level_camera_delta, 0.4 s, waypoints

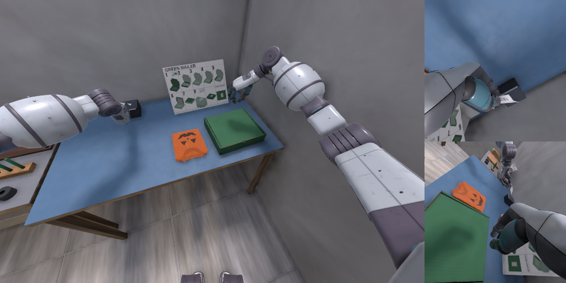R 141 461 692, -7 97 23, -100 -5 -8, 6, tips 21 45 153, 30 72 155, 6 71 154. L -502 487 649, -31 20 93, -8 -98 18, 0, tips 22 -49 153, 29 -63 155, 6 -64 153. Base. Head 0 50. Camera 1456, 0 77 64, 100 0 0

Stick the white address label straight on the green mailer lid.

R500499500499500500499t500500500i500499499m500500500 L539482472503502503500t502491497i500509496m500502499 B500500500
